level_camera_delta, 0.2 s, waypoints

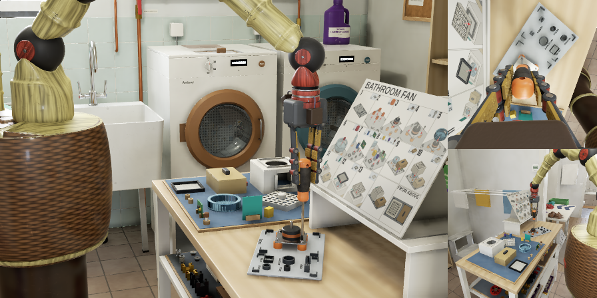R 187 420 1457, 1 100 -1, -89 0 -46, 31. Base. Camera 616, 0 24 97, 100 0 0

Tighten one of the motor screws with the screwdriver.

R498501501501558500491 B500500500
